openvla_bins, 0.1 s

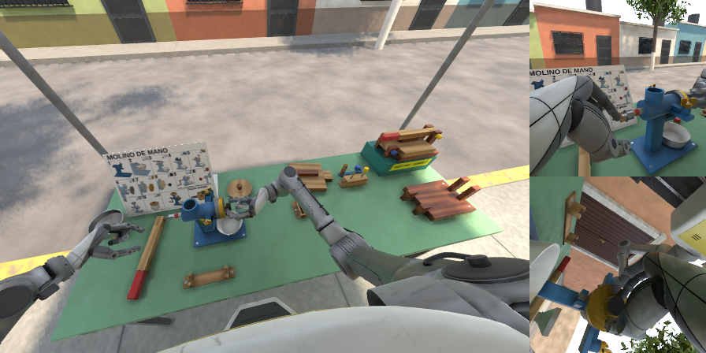R -131 116 682, -100 -2 7, -6 63 -78, 38, tips 14 24 134, 26 78 135, 7 78 135, -11 44 71. L -400 196 554, 62 25 74, 6 93 -36, 20, tips 14 -25 134, 17 -76 135, 7 -47 80, -10 -43 71. Base. Head -12 49. Camera 759, 0 -66 -75

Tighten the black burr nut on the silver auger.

128 127 128 133 128 130 95 128 128 128 128 128 128 128 128 128 128 128 128 128 128 128 128 128 128 49 128 128 128 128 128 128 128 128 128 128 128 128 128 128 128 128 128
